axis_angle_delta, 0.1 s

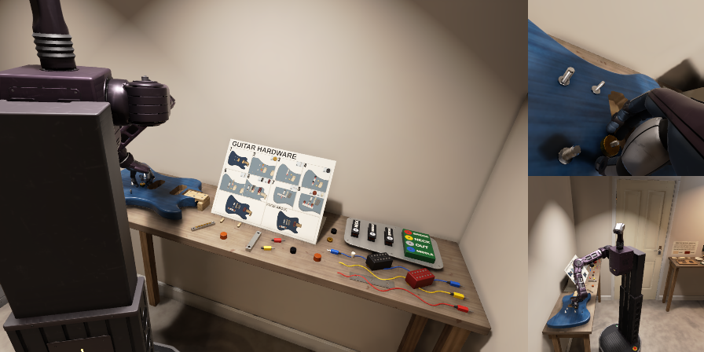R 468 -51 65, 0 0 -100, 38 -93 0, 27, tips 12 19 105, 20 59 105, 5 59 105, -8 34 55, -18 33 50. Base. Camera -672 -279 657, 87 -21 -44, -20 -98 7

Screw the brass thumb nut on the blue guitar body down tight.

position: 0.1 0.0 0.0; rotation: -0.04 0.00 1.00 5.5; gripper: 2.7; thumb: 0.0 0.0 0.0; index: 0.0 0.0 0.0; middle: 0.0 0.0 0.0; ring: 0.0 0.0 0.0; little: 0.0 0.0 0.0
base: 0.0 0.0 0.0
